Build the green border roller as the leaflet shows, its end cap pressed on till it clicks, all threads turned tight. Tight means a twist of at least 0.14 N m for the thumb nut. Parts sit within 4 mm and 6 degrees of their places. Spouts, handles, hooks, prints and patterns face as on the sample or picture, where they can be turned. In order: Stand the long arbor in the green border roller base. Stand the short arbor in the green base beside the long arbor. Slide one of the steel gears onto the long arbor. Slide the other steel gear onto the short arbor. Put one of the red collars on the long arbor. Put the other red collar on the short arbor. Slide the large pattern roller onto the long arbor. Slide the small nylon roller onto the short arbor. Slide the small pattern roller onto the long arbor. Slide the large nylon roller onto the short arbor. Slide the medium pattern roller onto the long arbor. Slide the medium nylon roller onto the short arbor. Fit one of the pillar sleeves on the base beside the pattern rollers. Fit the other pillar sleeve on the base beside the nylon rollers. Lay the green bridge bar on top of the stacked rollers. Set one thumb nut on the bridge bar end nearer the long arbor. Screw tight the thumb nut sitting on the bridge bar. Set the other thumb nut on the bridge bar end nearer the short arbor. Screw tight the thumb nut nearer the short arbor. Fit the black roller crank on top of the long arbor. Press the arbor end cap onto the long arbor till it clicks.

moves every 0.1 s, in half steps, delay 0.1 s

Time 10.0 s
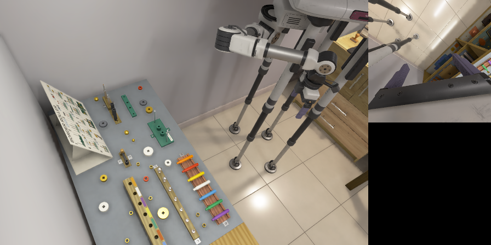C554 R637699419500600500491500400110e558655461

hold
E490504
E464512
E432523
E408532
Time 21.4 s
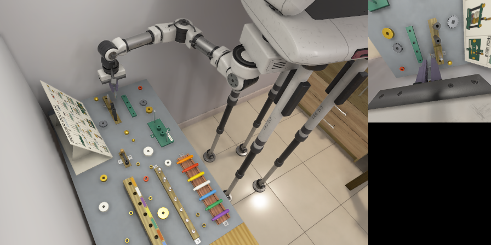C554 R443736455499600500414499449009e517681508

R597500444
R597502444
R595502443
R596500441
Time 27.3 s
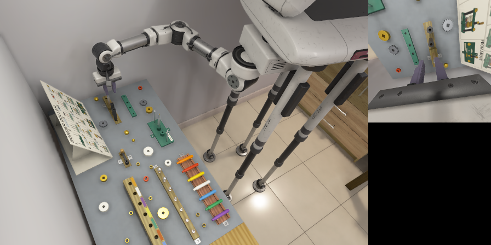C554 R433737454501600500414500449026e510681501

R488514504
R497510501500500500500
R500506500
hold
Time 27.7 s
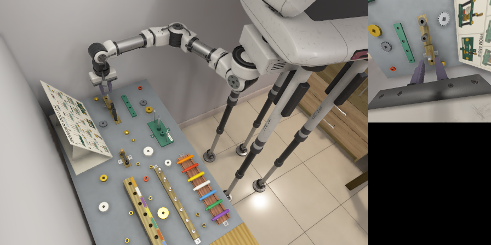C554 R431739456500600500414500449026e509682500

hold
hold
R501520498
R503540499
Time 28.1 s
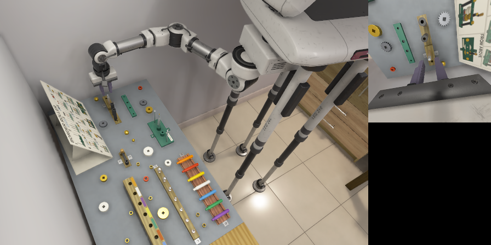C554 R431741456500600500414500449026e509683500

R500552500
R499548502
R500538500
R500522500500500500475
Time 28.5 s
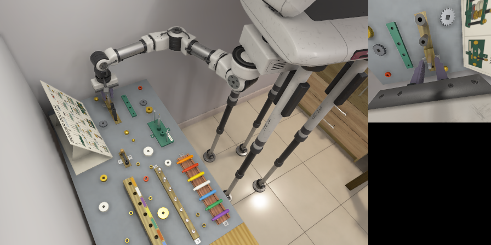C554 R431751455501600499414500449026e509688500

R500512500
R500506500
R500504500
hold
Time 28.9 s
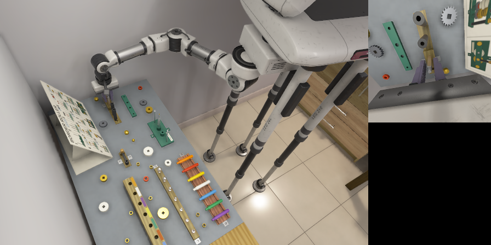C554 R431753456501600500414500449013e509689500

hold
hold
hold
R500480500
R504458498
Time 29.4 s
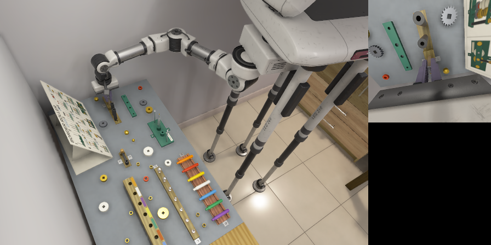C554 R431753456501600500414500449008e509689500

R518436490e506478509
R539428479
R560442466
R578462456
